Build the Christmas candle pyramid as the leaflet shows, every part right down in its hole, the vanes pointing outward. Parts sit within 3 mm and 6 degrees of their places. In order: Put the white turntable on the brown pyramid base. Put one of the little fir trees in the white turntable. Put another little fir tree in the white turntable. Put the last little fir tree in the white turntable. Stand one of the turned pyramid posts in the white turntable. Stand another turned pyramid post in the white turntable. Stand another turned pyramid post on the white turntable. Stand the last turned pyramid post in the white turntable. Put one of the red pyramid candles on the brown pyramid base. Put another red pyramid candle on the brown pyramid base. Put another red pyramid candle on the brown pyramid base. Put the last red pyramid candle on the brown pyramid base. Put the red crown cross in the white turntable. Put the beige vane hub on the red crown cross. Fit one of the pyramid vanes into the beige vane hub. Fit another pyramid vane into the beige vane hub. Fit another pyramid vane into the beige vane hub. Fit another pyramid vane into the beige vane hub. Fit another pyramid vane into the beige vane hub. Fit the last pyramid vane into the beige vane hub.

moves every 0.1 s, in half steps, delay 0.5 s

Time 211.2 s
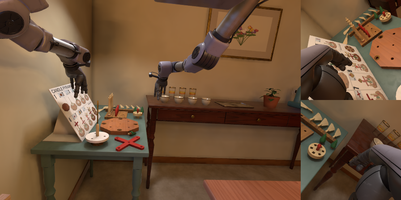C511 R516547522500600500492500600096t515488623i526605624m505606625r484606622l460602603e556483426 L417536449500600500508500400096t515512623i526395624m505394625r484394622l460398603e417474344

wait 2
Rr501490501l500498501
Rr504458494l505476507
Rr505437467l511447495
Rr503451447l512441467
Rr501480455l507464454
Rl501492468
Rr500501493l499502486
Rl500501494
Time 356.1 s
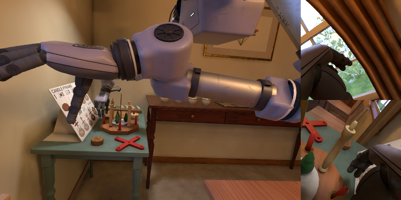C511 R433574498502600497489497401064t515507624i524586626m505586625r489540566l473538559e503503496 L458513315439579498576558530096t515512623i526395624m505394625r484394622l460398603e585502315

R561512412501476502500
R575524426501476502500
R582530433500474500500
R588536444500480500500
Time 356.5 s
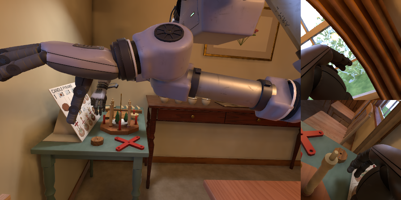C511 R434567481502600498500498400064t515507624i524586626m505586625r489540566l473538559e507509488 L457513315439579498575558530096t515512623i526395624m505394625r484394622l460398603e585502316

R587540452500488500500
R592544459500494500500
R589544461
R583542466
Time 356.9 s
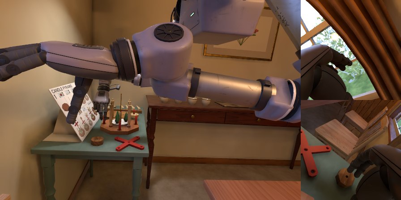C511 R447570463500600500518500402064t515507624i524586626m505586625r489540566l473538559e519516477 L457513315439579498575558530096t515512623i526395624m505394625r484394622l460398603e585502316

R573538473
R550534483
R530532489
R512522496
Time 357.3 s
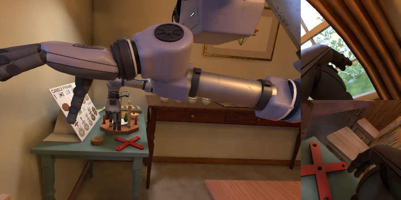C511 R466579453500600500526500403064t515507624i524586626m505586625r489540566l473538559e537519468 L457513315439579498576558530096t515512623i526395624m505394625r484394622l460398603e585502316

hold
hold
hold
R500514500
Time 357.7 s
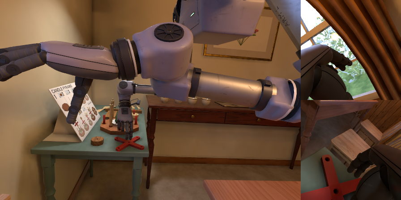C511 R480587448500600500526500403064t515507624i524586626m505586625r489540566l473538559e546519464 L458513315439579498576558530096t515512623i526395624m505394625r484394622l460398603e585502316

R500528503
R500530500
R500524500
R500514500
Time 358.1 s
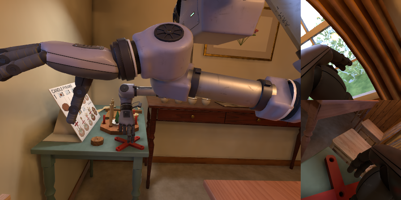C511 R480589448500600500526500403064t515507624i524586626m505586625r489540566l473538559e547519463 L457513315439579498575558530096t515512623i526395624m505394625r484394622l460398603e585502316

hold
hold
hold
Rt500502500i500499500m500499500
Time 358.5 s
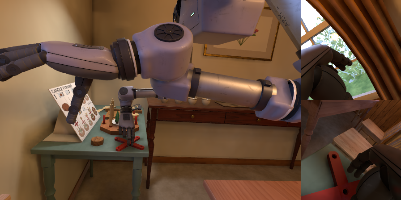C511 R480594448500600500526500403064t515507624i524586626m505586625r489540566l473538559e545519463 L457513315439579498575558530096t515512623i526395624m505394625r484394622l460398603e585502316

Rt500505500i500495500m500495500
hold
Rt500505500i500495500m500495500
Rt500504500i500495500m500495500
Rt500504500i500495500
Rt500499500i500495500m500496500
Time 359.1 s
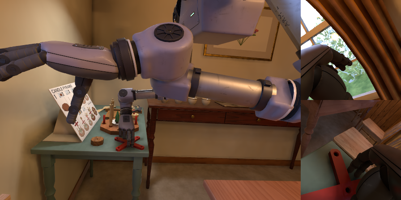C511 R480595448500600500526500403062t515508624i524586626m505585625r489540566l473538559e545519463 L457513315439579498575558530096t515512623i526395624m505394625r484394622l460398603e585502316

Rt500503500i500499500m500499500
Rt501511499i500497500m500497500r500500498l500500498
Rt501519498i500494499m500495499r500500497
R500496500t501518497i499493499m500493498r500500497l500500497
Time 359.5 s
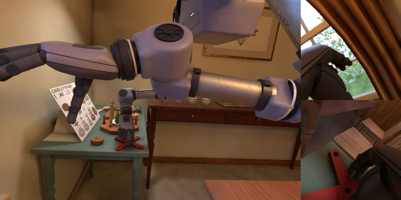C511 R480595448500600500526500403050t515514624i523579626m505579625r489540566l473538559e545519463 L457513315439579498575558530096t515512623i526395624m505394625r484394622l460398603e585502316

R500482500t501518497i499490499m500490498r500500497
R500464503m500489498r500500497l500500498
R497442512i499490498r500500497l500500498
R493424523r500501497l500500498
